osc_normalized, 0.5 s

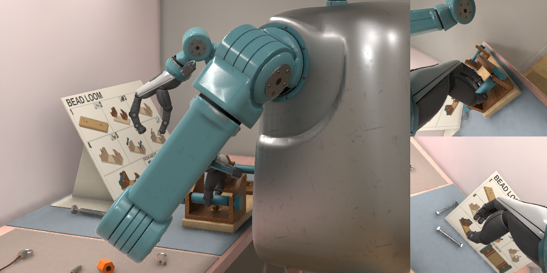R 576 -42 194, 0 0 -100, 87 49 0, 33, tips 15 23 124, 24 71 125, 6 71 125. L 374 -22 71, 28 -19 -94, -37 88 -29, 17, tips 14 -30 124, 24 -61 126, 6 -63 125. Base. Camera -522 1023 471, 65 -74 -19, -75 -66 0

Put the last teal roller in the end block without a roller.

[0.000, 0.000, 0.000, 0.000, 0.000, 0.000, 0.31, 0.000, 0.000, 0.000, 0.000, 0.000, 0.000, 0.000, 0.000, 0.000, 0.000, 0.000, 0.000, 0.000, 0.000, 0.000, 0.56, -0.003, 0.081, 0.016, 0.007, -0.063, 0.015, 0.003, -0.041, 0.016, 0.000, 0.000, 0.000]
